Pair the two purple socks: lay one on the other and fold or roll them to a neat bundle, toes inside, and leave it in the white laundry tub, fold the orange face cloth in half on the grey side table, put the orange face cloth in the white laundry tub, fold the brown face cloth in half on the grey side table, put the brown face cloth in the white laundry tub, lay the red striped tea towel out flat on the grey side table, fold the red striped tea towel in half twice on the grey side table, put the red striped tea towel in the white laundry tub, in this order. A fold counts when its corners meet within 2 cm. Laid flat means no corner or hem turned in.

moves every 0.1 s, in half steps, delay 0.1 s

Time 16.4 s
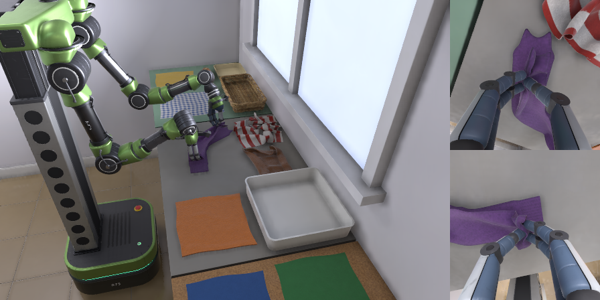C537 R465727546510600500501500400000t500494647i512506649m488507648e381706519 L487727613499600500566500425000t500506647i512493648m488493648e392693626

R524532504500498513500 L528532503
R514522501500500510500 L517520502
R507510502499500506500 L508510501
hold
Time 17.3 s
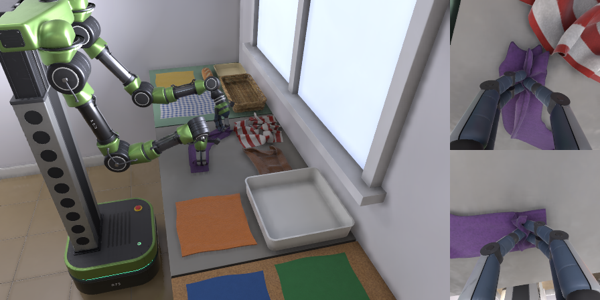C537 R470734547500600500503500400000t500494647i512506649m488507648e388704520 L493734614500600500565500424000t500506647i512493648m488493648e396690626

R499496493t500476499i500523499m500517499 L494496505t500525499i500483499m500483499
R498496494t500476500i500523500m500524500 L492496506t500525500i500476500m500476500
R498492494t500482500i500517500 L494492505502500499500t500517499i500482500
R497478497499504496500m500510500 L496478501503500497500t500507500m500490500
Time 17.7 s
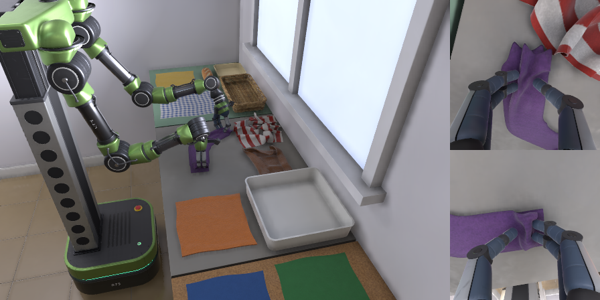C537 R470734546500600500503500400031t500475646i512524647m488522647e388704519 L493734614500600500565500424031t500526646i512478647m488478647e396691626

R497460503501510492500t500498500i500502500m500502500 L497460500507500492500
R499438514500516487500t500498500i500502500m500502500 L493436501508500488500t500501500
R500426526500518484500 L479422509510500487500
R505424545499516486500 L451420529510502490500
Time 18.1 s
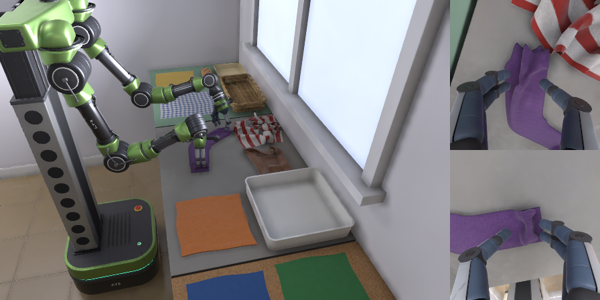C537 R470728546504600500499500400047t500467646i512531647m488531647e388704519 L492728615503600503565500424048t500533646i512468646m488468647e394691626

R514432561500514490500 L423426555
R518438576501512494500 L403432574503504497500
R523442582500510497500 L390436584502504499500
R521446583500508497500 L384440586502506499500
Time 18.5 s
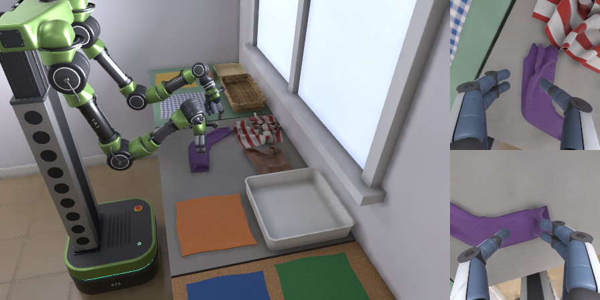C537 R472717554510599499490500401050t500466646i512533647m488533647e391703522 L482716622509599507564500423048t500533645i512468646m488468647e387695627

R521448580500508497500 L387442584
R517456566500508497500 L406452568501504502500
R512466550 L428462551
R507480528 L457478530
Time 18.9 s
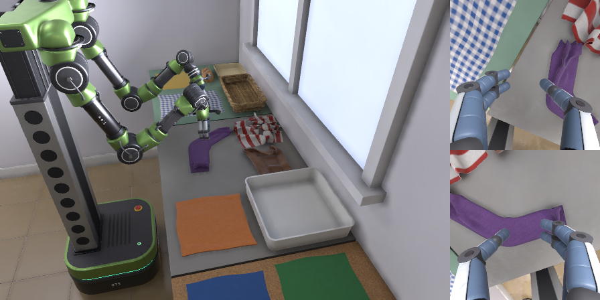C537 R476708568512599498485500401050t500466646i512533647m488533647e399700528 L465706636511599507562499421048t500533645i512468646m488468647e378700632

hold
hold
hold
hold
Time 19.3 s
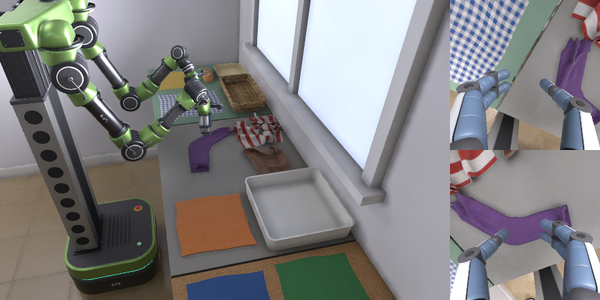C537 R477706571512599498484500401050t500466646i512533647m488533647e401699530 L459703639510599507561500421048t500533645i512468646m488468647e376700633

R517512543500516500500t500496500i500504500m500504500
R536526586501532502500
R554536624501544502500t500497500
R559538633501546502500
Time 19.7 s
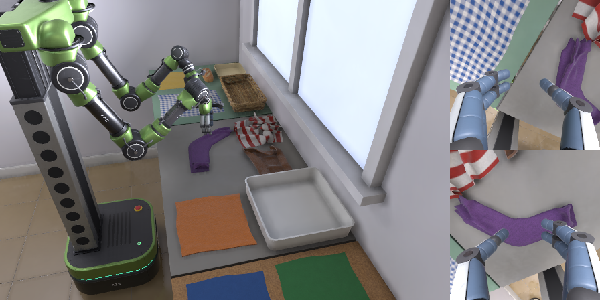C537 R480707577511599497477500403055t500463646i512535647m488535647e402698533 L459703639509599508561500421048t500533645i512468646m488468647e376700633

R556540632501544502500
R554542626500542503500
R552548618501536507500
R549550607500530510500
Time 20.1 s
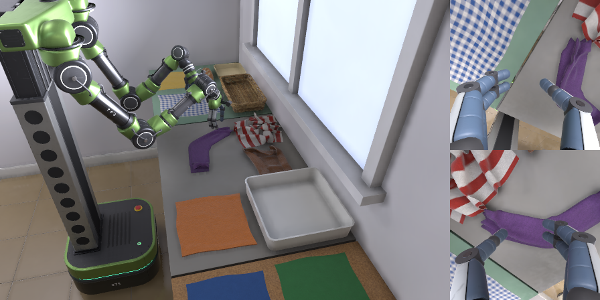C537 R489714598508600494453499412057t500462646i512536647m488536647e409692544 L459703639509599507561500421048t500533645i512468646m488468647e376700633

R541552595502524512500
R534550580503518513500
R525540559503514510500
R517528540503510507500
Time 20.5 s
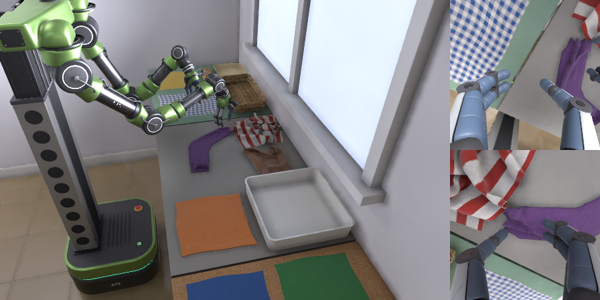C537 R496722614501600493441495420057t500462646i512536647m488536647e418682555 L459703639509599507561500421048t500533645i512468646m488468647e376700633

R509514521
R505506509501502502500
hold
R499498498
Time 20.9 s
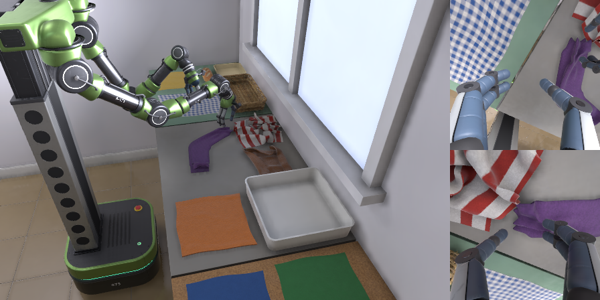C537 R499727621496600494437493423057t500462646i512536647m488536647e421677558 L459703640509599507561500421048t500533645i512468646m488468647e376700633

hold
hold
R497520497500504500500
R499540498500510500500
R497552500500512500500
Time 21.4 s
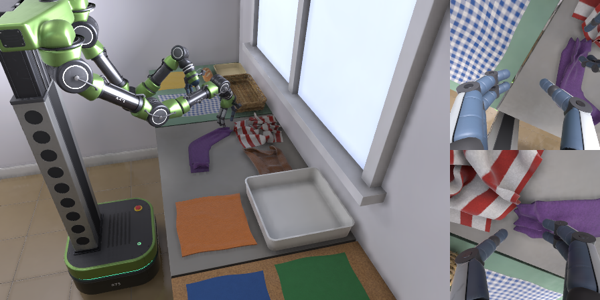C537 R500729621495600495436493424057t500462646i512536647m488536647e421676559 L459703639509599507561500421048t500533645i512468646m488468647e376700633

R499548498500510500500
R497536500
R497524497
R499512498500502497500
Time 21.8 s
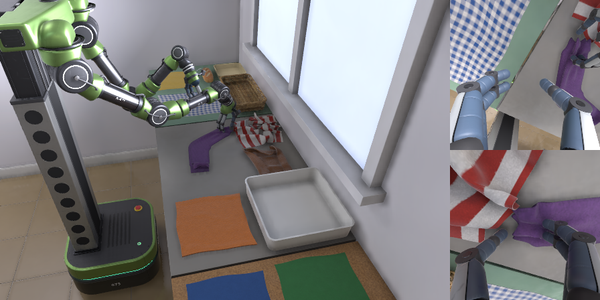C537 R500736621495600495432492427057t500463646i512536647m488536647e421676559 L459703640509599507561500421048t500533645i512468646m488468647e376700633

R497508497t500504500i500495500m500496500
R495508494t500505500m500495500
R491506489i500495500m500495500
R487506487t500505500i500494500m500495500
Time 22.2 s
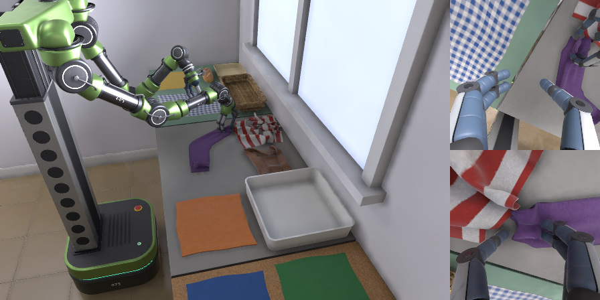C537 R500737621496600495431494428051t500465645i512533647m488534647e421677559 L459703639509599507561500421048t500533645i512468646m488468647e376700633

R486506486t500505500i500494500m500495500
R487506487t500505500i500495500m500495500
R489506486t500505500i500495500m500495500
R489506486t500505500i500495500m500495500
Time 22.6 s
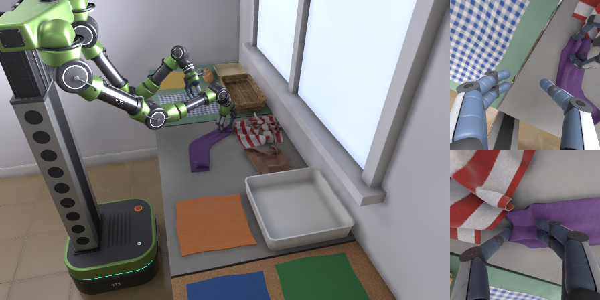C537 R498737620496600495431494428040t500470645i512526647m488527647e419679557 L459703639509599507561500421048t500533645i512468646m488468647e376700633

R486506486t500505500i500495500m500495500
R486506486t500505500i500495500m500495500
R486506486t500504500i500496500m500496500
R489506486t500504500i500496500m500496500
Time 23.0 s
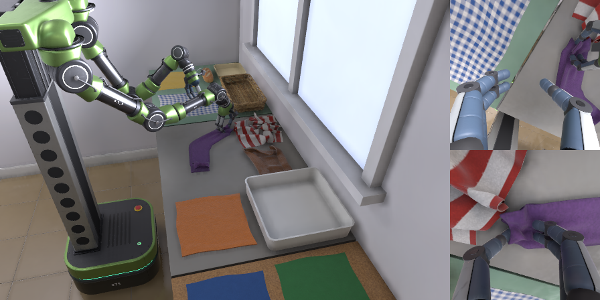C537 R497737618496600495431494428027t500475645i512519646m488520646e418681556 L459703639509599507561500421048t500533645i512468646m488468647e376700633

R489506486t500504501i500496501m500496501
R489506486t500504500i500497501m500497501
R489506486t500505500i500497501m500497501
R490506488t500505500i500496501m500496501
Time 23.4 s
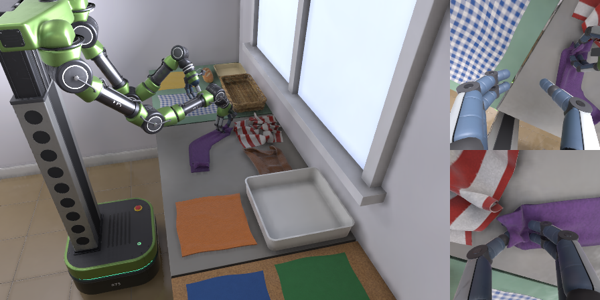C537 R495737617496600495431494428016t500480645i512513646m488513646e416683555 L459703640509599507561500421048t500533645i512468646m488468647e376700633

Rt500505500i500497501m500497501
Rt500505500i500497501m500497501
R496502495t500505500i500497501m500497501
R494488492498496501500t500505500i500496501m500496501
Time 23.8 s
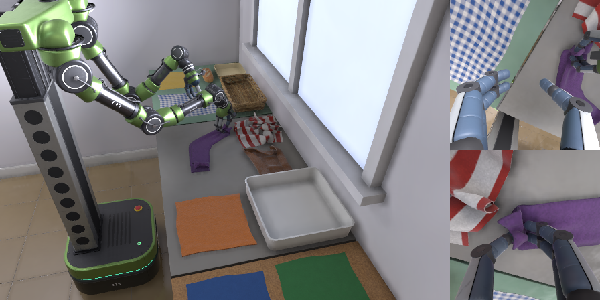C537 R495737616496600495431493428006t500485646i512507646m488508646e415684554 L459703639509599507561500421048t500533645i512468646m488468647e376700633

R490474490500492500500t500506499i500496500m500496500
R488462489500490500500t500506500i500495500m500495500
R488458489500492500500t500506500i500495500m500494500
R491470492t500506499
